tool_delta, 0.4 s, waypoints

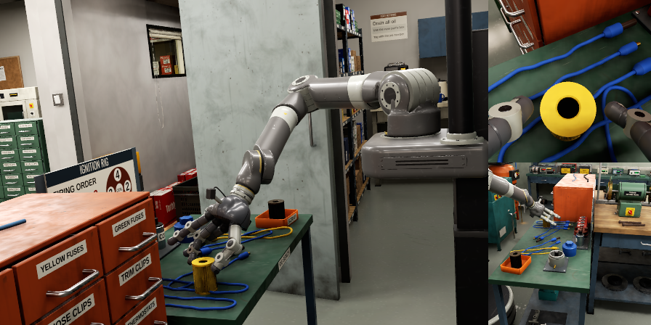R -134 428 1225, -54 70 -46, -65 0 76, 74, tips 0 -50 176, 30 125 156, 0 48 178, -30 124 157. Base. Camera 502, -1 16 99, 100 9 0

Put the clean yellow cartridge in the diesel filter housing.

R500500500500500500494t500504500i500500500m500496500r500500500
